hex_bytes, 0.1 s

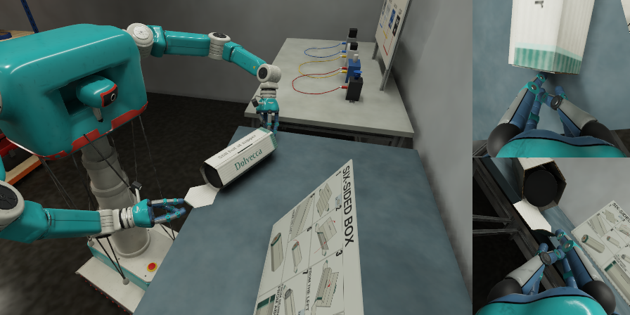R -186 618 578, 96 0 28, 28 -1 -96, 0, tips 0 19 113, 18 0 131, 0 23 130, -18 0 131. L 102 568 900, -5 87 -49, -99 -11 -10, 0, tips 0 -20 113, 18 0 131, 0 -24 131, -18 0 131. Base. Camera 1430, -1 60 80, 100 2 0

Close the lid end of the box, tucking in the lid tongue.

8157B1865800800800FFF800800800800800800800800800800800800800800800800800800FFF800800800800800800800800800800800800800800800
